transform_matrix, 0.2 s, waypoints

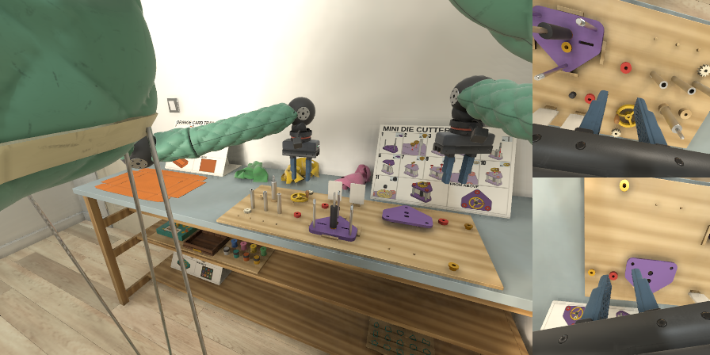R 687 -566 191, 0 0 -100, -31 95 0, 30. L 682 -150 154, -1 0 -100, 4 100 0, 37. Base. Camera -77 -389 458, 84 41 -36, 42 -91 -5
right matrix: -0.951 -0.309 -0.003 0.687 -0.309 0.951 0.002 -0.566 0.003 0.003 -1.000 0.191; gripper: 0.030
left matrix: -0.999 0.041 -0.010 0.682 0.041 0.999 -0.002 -0.150 0.010 -0.003 -1.000 0.154; gripper: 0.037
base: 0.000 0.000 0.000

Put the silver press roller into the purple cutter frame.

right matrix: -0.951 -0.309 -0.003 0.687 -0.309 0.951 0.002 -0.567 0.003 0.003 -1.000 0.191
left matrix: -0.999 0.041 -0.010 0.706 0.041 0.999 -0.001 -0.105 0.010 -0.001 -1.000 0.149
